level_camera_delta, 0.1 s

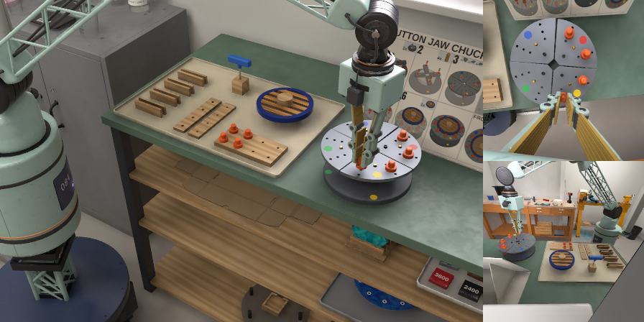R 258 885 1131, 0 100 0, 66 0 -75, 14. Base. Camera 1025, -2 62 78, 100 4 0

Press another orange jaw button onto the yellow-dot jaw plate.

R500511501500500500486 B500500500
